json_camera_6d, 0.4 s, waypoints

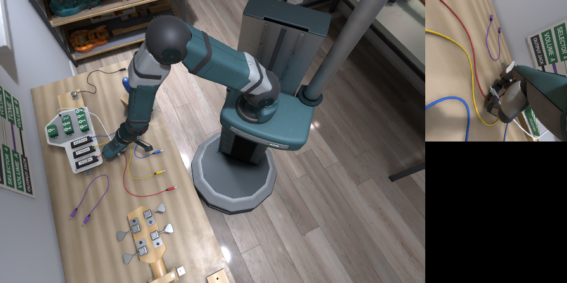R -382 43 973, -23 14 96, -81 52 -27, 0, tips 18 34 107, 20 53 109, 7 44 63. Base. Camera 1712, 3 -43 -90
{"arm": {"position": [-0.382, 0.043, 0.973], "rotation": [0.536, 0.844, 0.006, -0.811, 0.517, -0.273], "gripper": 0.000, "thumb": [0.018, 0.034, 0.107], "index": [0.020, 0.053, 0.109], "middle": [0.007, 0.044, 0.063]}, "base": [0.000, 0.000, 0.000]}

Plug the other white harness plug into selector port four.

{"arm": {"position": [-0.373, 0.042, 0.975], "rotation": [0.371, 0.902, -0.223, -0.923, 0.332, -0.194], "gripper": 0.000, "thumb": [0.019, 0.042, 0.102], "index": [0.021, 0.043, 0.103], "middle": [0.007, 0.044, 0.063]}, "base": [0.000, 0.000, 0.000]}
